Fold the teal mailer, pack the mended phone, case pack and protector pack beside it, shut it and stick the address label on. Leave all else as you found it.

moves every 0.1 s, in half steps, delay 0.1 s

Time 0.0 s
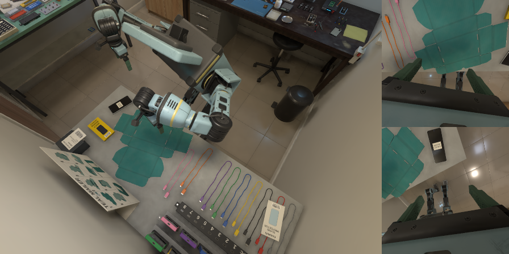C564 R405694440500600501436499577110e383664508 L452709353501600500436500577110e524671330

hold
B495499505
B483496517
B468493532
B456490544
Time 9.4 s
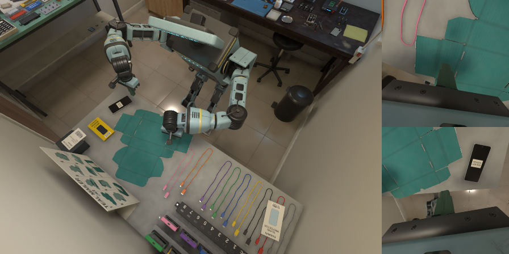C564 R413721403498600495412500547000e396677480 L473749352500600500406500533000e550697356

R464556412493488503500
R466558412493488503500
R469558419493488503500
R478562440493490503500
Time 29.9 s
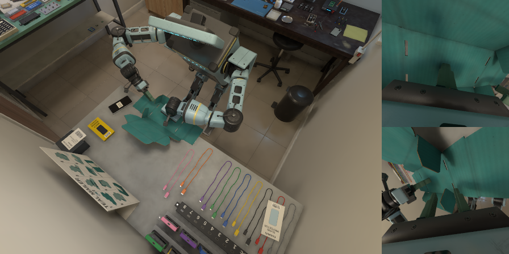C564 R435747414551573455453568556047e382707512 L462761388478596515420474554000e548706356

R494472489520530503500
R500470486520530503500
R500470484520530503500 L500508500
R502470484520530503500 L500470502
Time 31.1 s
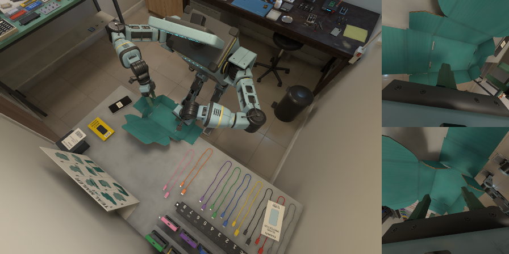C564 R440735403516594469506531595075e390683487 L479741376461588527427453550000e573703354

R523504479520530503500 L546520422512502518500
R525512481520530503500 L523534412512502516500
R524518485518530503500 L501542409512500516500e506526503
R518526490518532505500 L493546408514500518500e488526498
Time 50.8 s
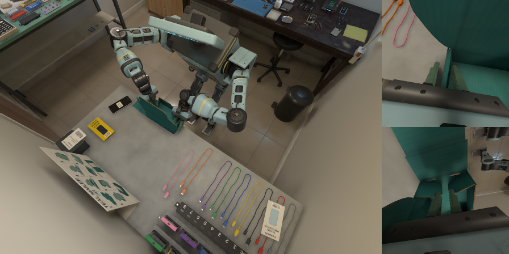C564 R440749404520597484558501581019e393687479 L474756368467571438419512557031e553704355

L507434519523494479500
L512434528537492469500
L516444533541492466470
L514466532541492467500
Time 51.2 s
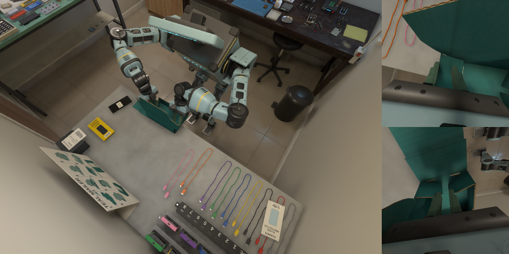C564 R440749404520597485558501581018e393686479 L476743372484586452419516556030e551694356

L510490528536494473500e481484507
L504508515520496485500e487484506
L501518504507498495500e500488502
L500526500
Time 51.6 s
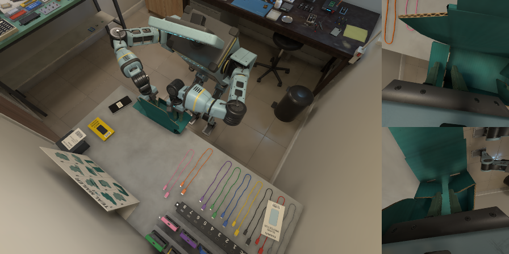C564 R440749404520597485558501581018e393687479 L478741377500596471419518556027e547690358

R497506504502498500482 L500532498
R491478507495488505500 L498534500
R484448514486474510500 L496536499
R474446529476460515500 L498524500
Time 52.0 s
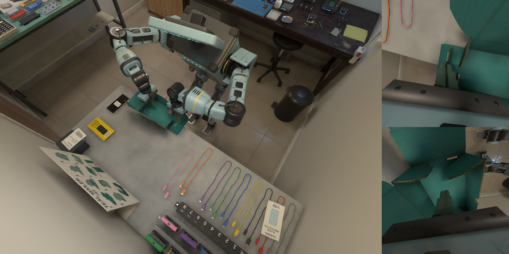C564 R439746405519597483553505585000e393686480 L478747377500596471419518556003e547692357

R465470544471452516500e473496579 L502514498
R459490549469448518500 L502488498
R459500549467448518500 L500462500502500500500
R461512549467448518500 L479462505511500508500
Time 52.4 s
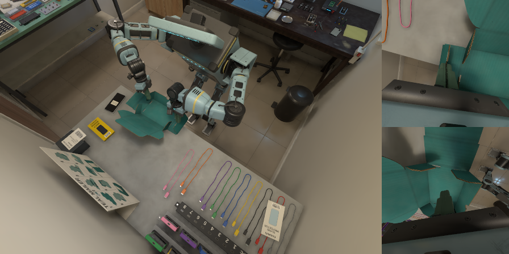C564 R431740414515594468517529594000e387685496 L478746377500596471419517556002e547692357

R459522547469448520500 L458482510522500515500
R460530541469448520500 L460514510528500518500
R462534539467446518500 L473536508528500518500
R462536539467446518500e506542596 L485548508528500518500
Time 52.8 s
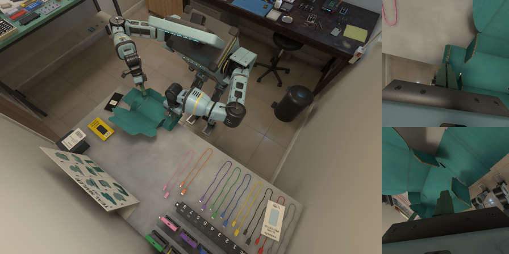C564 R422745424519586453476550583000e383695518 L471744379490599487418500558002e548693357

R462536539467448519500e514532589 L489552508526500518500
R464536537469452518500 L495570505517500510500
R465536535473456516500 L502590500
R468534528486472510500 L511600495e498536500
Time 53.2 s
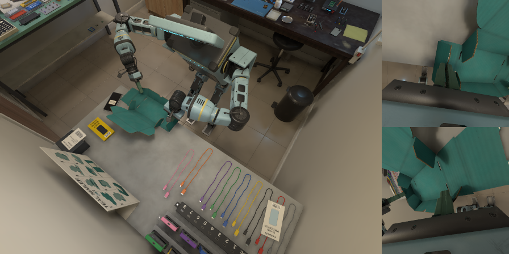C564 R415752433528576442442562553000e386703538 L467749382475597502421479557008e553702355

R475526517 L514594490
R487512508500498502500 L503540494
R500500500500500500500 L500500502500500500500
R503496494
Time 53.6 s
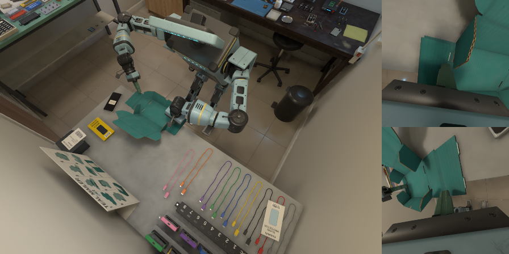C564 R411756437531575441436562545000e388705545 L468760381479598502420481556000e554707355

L500500498
hold
hold
R500468500509512495500 L502492498
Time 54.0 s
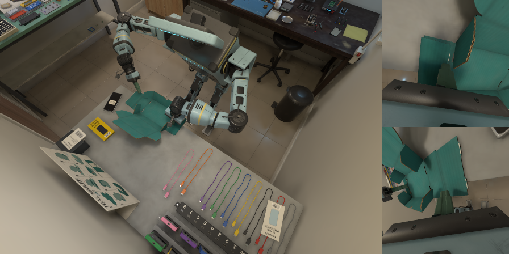C564 R411756436531575442436562545000e388705544 L468760381479598503420481556000e554707355

R500438500518526490500 L502482498
R501436494524538487500 L504470499
R502450488531548484540 L504462499
R503464476533552482540 L505456497
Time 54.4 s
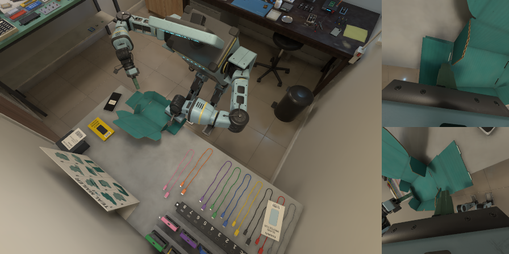C564 R411745436524581446453558566000e387702542 L469755381479598503420481556000e554705355

R507474465533552482540e484462425 L505452495
R510482457533552481540e488458413 L507452495
R510488455533552481540e492462412 L507452495
R510492455533552482540e499466409 L507454497
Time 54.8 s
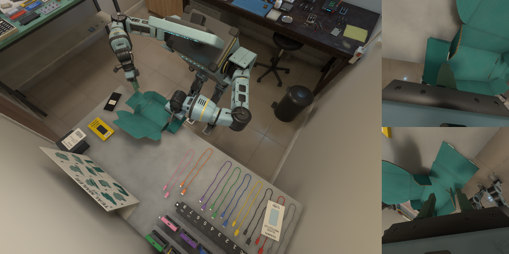C564 R413739428517590460491542590056e384694527 L470745380479598502420481556000e555700355

R512492455533552482537e505468410 L507456497
R518494458533552482500e510470415 L507464497
R526494461531552482500e516468419 L505468497
R533502468531548484500e516476430 L502484498
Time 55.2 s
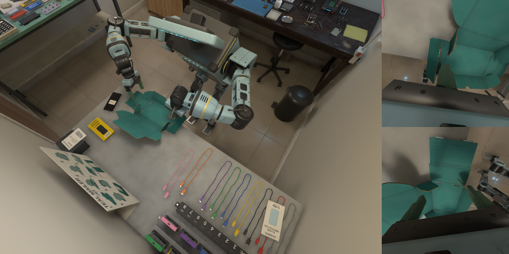C564 R416737418517596477532517593100e385687507 L472736379479598502420481556000e556696355

R534506477526542486500
R522506489515524492500
R507502497504508499500
hold
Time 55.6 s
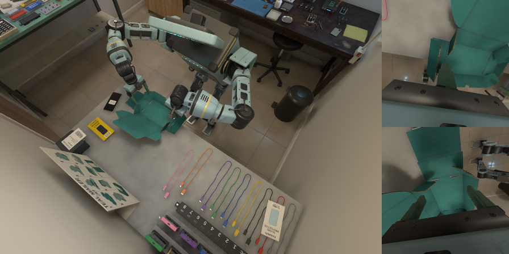C564 R421738414520597487555500583100e388684495 L472734379479598502420481556000e556694355

hold
hold
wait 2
L502500502
hold
